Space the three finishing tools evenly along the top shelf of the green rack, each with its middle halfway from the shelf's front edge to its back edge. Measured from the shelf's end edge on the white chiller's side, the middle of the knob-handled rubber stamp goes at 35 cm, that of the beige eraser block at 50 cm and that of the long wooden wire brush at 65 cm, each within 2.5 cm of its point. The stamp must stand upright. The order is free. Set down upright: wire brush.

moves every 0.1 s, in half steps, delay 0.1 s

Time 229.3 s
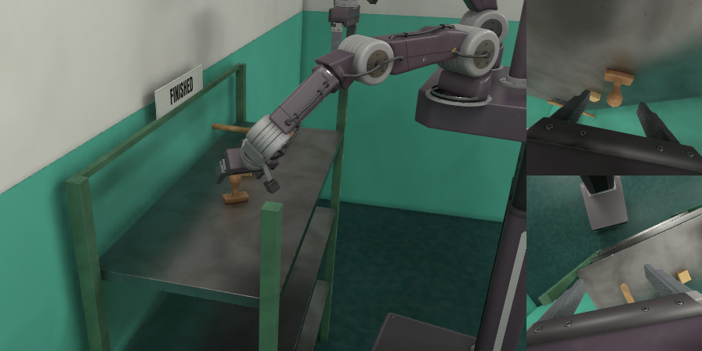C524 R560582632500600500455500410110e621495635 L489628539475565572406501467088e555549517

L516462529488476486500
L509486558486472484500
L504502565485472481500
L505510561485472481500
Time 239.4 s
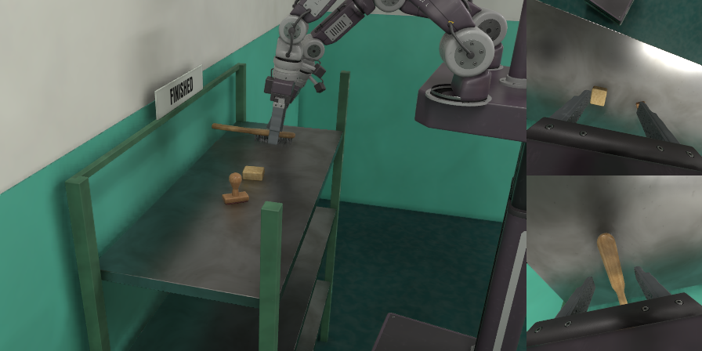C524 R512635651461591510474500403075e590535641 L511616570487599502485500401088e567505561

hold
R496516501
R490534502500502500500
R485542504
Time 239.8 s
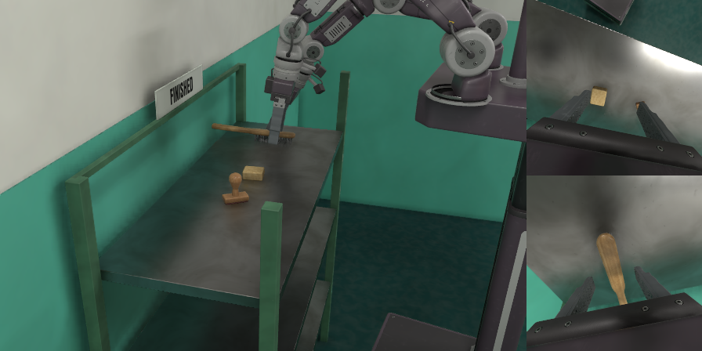C524 R511639651461591511474500404075e589539641 L511616570486599502485500401088e567505561

R485540504
R490530502
R495518503
R500508502
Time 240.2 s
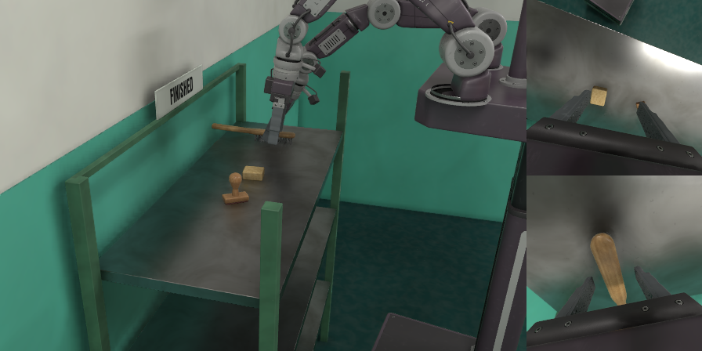C524 R508646652461592511473500404075e588548641 L511616570487599502485500401088e567505561

hold
hold
hold
R502496500500500500460
R502498500500500500460
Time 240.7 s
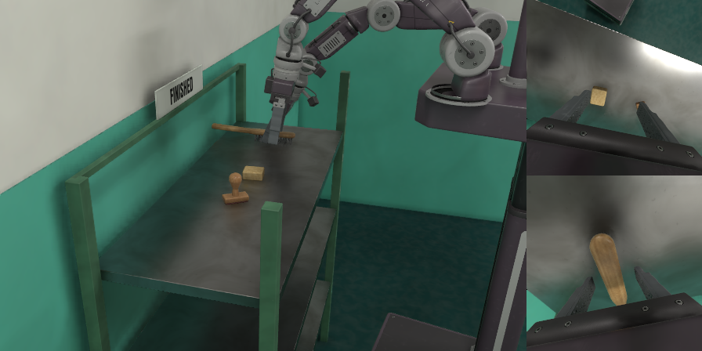C524 R508646652461591511473500404075e587548641 L511616570487599502485500401088e567505561

R504498501500500502460
R504498501500500502484
hold
R502498500500500500500
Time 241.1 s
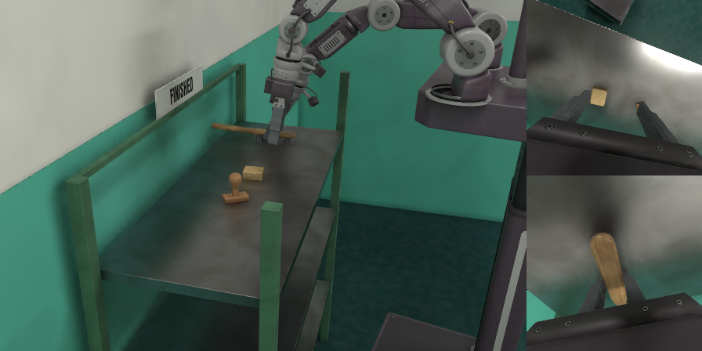C524 R508646652461591511473500404031e588548641 L511616570487599502485500401088e567505561

hold
hold
hold
R504478499
R505460493
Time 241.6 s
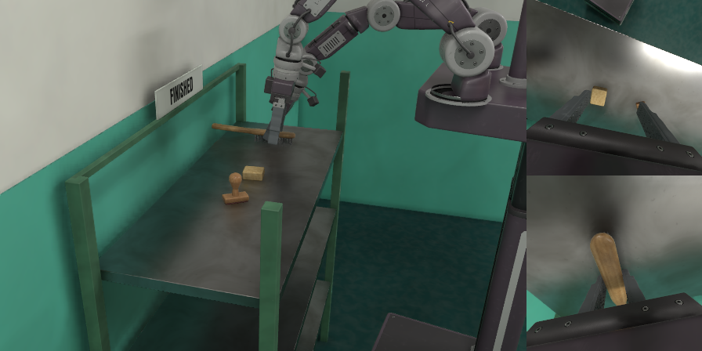C524 R508646652461591511473500404031e588548641 L511616570487599502485500401088e567505561

R511450469
R519454444
R524468423
R528486411
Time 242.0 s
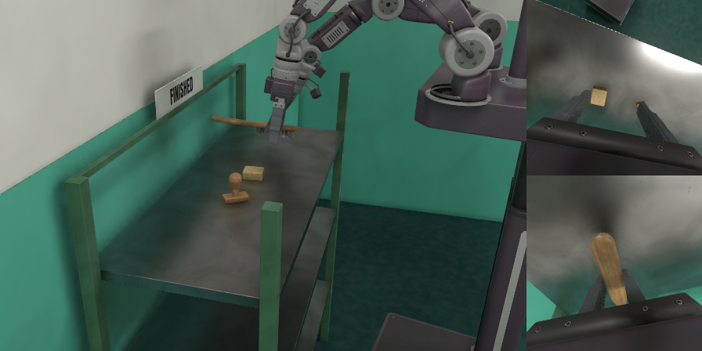C524 R510637644461591511473500404031e590537635 L511616570487599502485500401088e567505561

R528496405
R528500407
R528504411
R526512421
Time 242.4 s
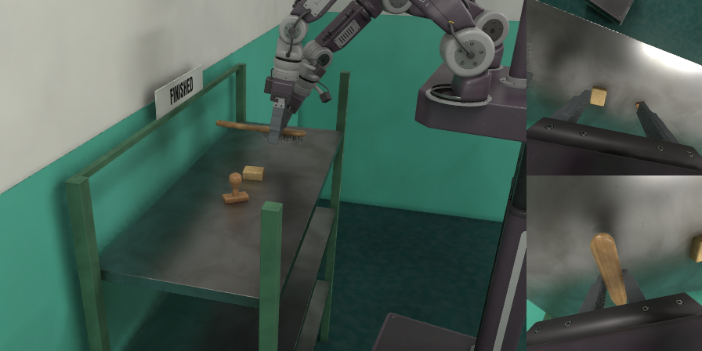C524 R515637624461591511473500404031e592534623 L511616570487599502485500401088e567505561

R519526444
R511534469
R506522489
hold
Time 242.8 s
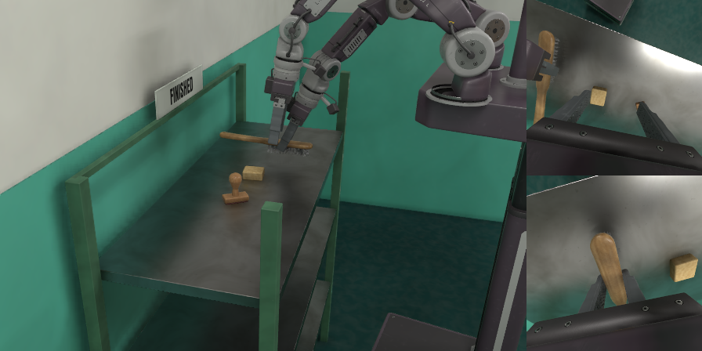C524 R518642613461591511473500404031e591538618 L511616570487599502485500401088e567505561

R504498501
hold
hold
hold
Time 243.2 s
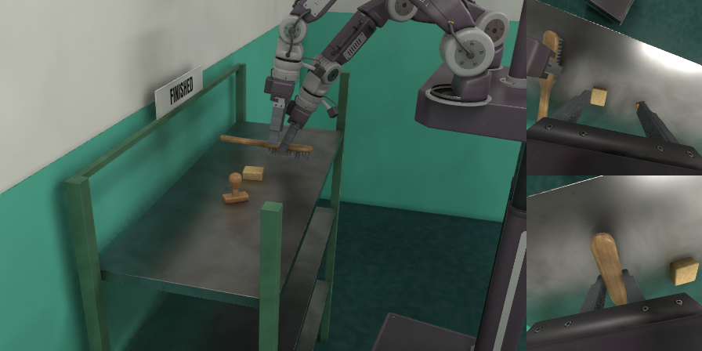C524 R518643613461591511473500404031e591538618 L511616570487599502485500401088e567505561

R502508500
R502516502
R504516503
R504510501
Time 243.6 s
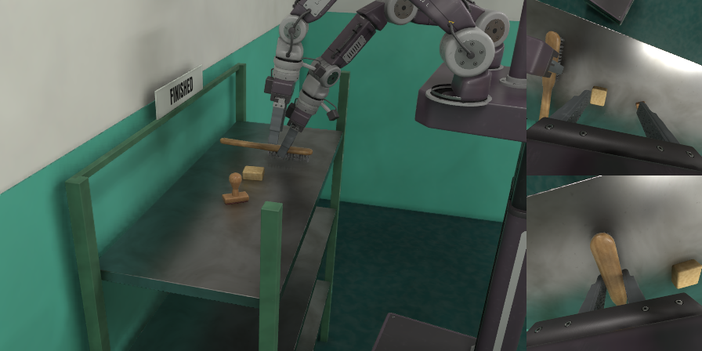C524 R518646613461591511473500404031e591541618 L511616570487599502485500401088e567505561

R504506501
hold
hold
hold
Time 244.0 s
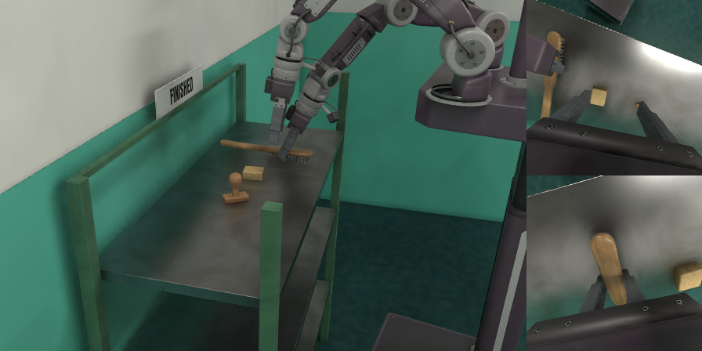C524 R518646613461591511473500404031e591541618 L511616570486599502485500401088e567505561

R502498500
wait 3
R504498503500500500540
R504498503500500500540
R502498500500500500540
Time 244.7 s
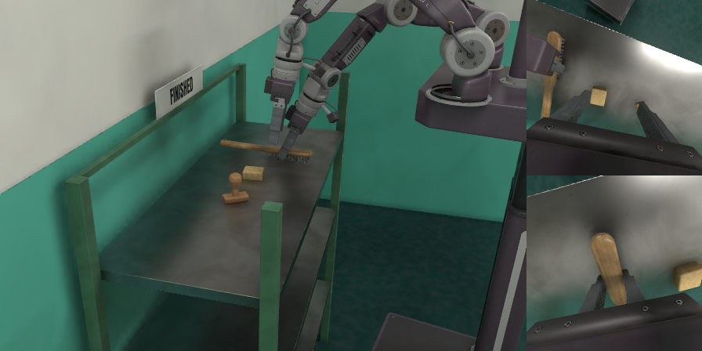C524 R518646613461591511473500404051e591541618 L511616570487599502485500401088e567505561

R502498500500500500523
hold
hold
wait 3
R512478500
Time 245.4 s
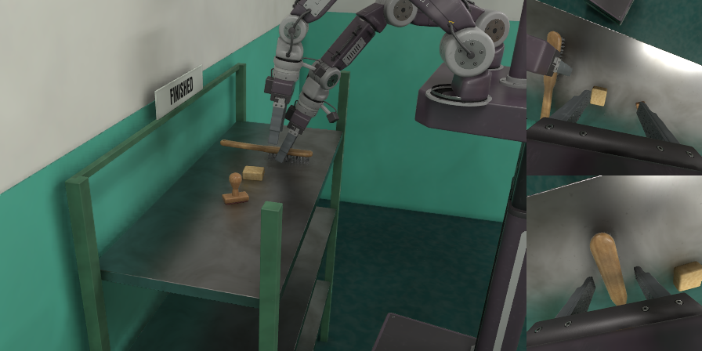C524 R518646613461591511473500404074e591541618 L511616570487599502485500401088e567505561

R525454498
R539430498498500500500
R550414504499500496500
R561406511499500494500
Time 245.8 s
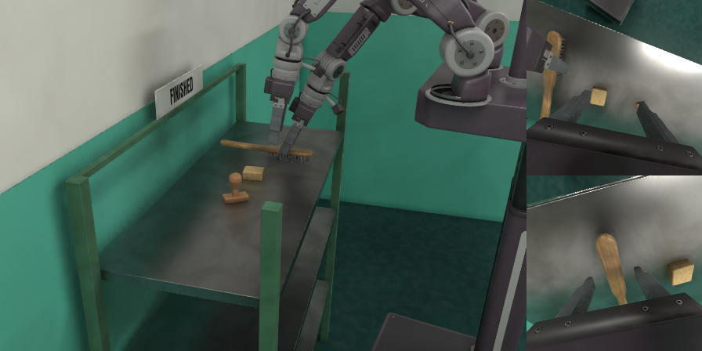C524 R523636613461592510474499404074e596527619 L511616570487599502485500401088e567505561

R564410516497500491500
R558424519497502491500
R546442517
R527466510501500496500
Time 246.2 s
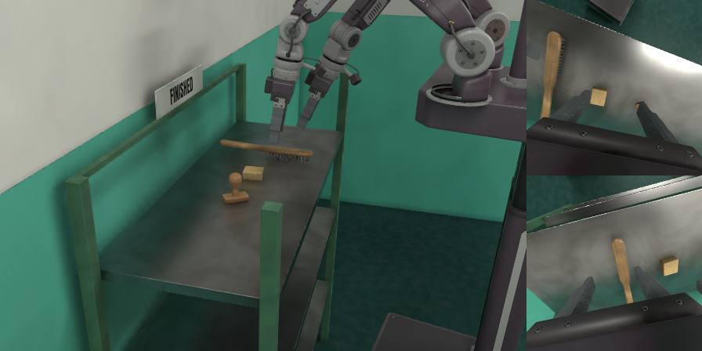C524 R535618616465593509473499404074e605511622 L511616570487599502485500401088e567505561

R512486504
hold
hold
R504500501
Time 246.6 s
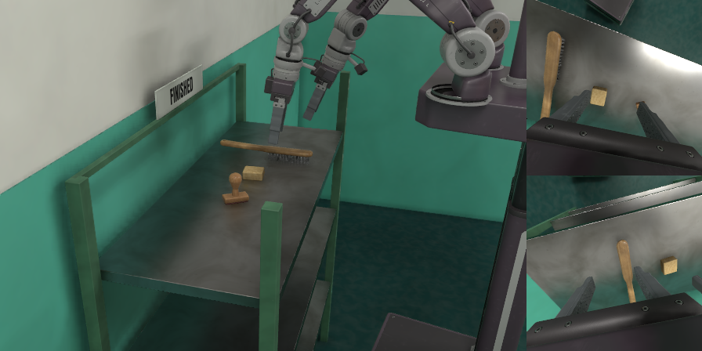C524 R537616616466594509474500404074e606509622 L511616570487599502485500401088e567505561

hold
hold
hold
hold
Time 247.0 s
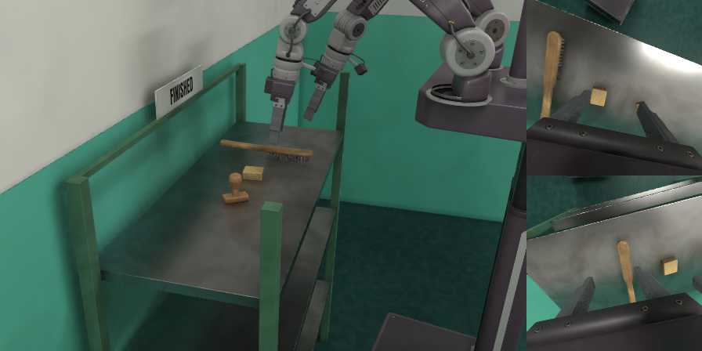C524 R537616616466594509474500404074e606509622 L511616570487599502485500401088e567505561

hold
hold
hold
